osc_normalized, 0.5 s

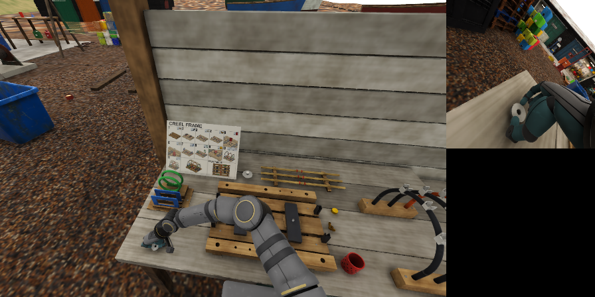R 295 492 6, 0 0 -100, -17 99 0, 16, tips 14 19 91, 14 58 92, 5 38 53. Base. Camera 24 171 814, 75 10 -65, 13 -99 0

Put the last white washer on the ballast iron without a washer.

[0.145, -0.472, 0.255, 0.005, 0.010, -0.107, 0.96, 0.000, 0.000, 0.000, 0.000, 0.000, 0.000, 0.000, 0.000, 0.000, 0.000, 0.000, 0.000]
